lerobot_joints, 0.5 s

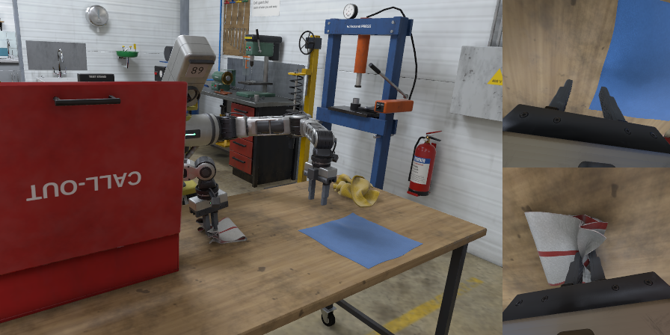R joints 80 30 -82 97 -95 87 65, 451 -73 15, 0 13 -99, 2 -99 -13, 13. L joints 101 48 -100 78 98 -90 -59, 521 302 81, 1 0 -100, 100 1 1, 51. Torso joints 293. Base. Camera 1470 -650 573, -78 55 -28, 56 83 5
{"right_j1.pos": 80.2, "right_j2.pos": 30.1, "right_j3.pos": -81.8, "right_j4.pos": 96.5, "right_j5.pos": -94.8, "right_j6.pos": 87.2, "right_j7.pos": 64.7, "right_grip.pos": 12, "left_j1.pos": 101.4, "left_j2.pos": 47.8, "left_j3.pos": -99.8, "left_j4.pos": 78.5, "left_j5.pos": 97.6, "left_j6.pos": -90.0, "left_j7.pos": -59.1, "left_grip.pos": 46, "t1.pos": 292.6, "forward.pos": 0.0, "left.pos": 0.0, "turn_left.pos": 0.0}

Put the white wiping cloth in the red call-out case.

{"right_j1.pos": 80.0, "right_j2.pos": 29.4, "right_j3.pos": -81.9, "right_j4.pos": 95.9, "right_j5.pos": -94.8, "right_j6.pos": 86.9, "right_j7.pos": 64.8, "right_grip.pos": 6, "left_j1.pos": 101.4, "left_j2.pos": 47.7, "left_j3.pos": -99.8, "left_j4.pos": 78.3, "left_j5.pos": 97.6, "left_j6.pos": -90.0, "left_j7.pos": -59.2, "left_grip.pos": 46, "t1.pos": 292.6, "forward.pos": 0.0, "left.pos": 0.1, "turn_left.pos": 0.0}
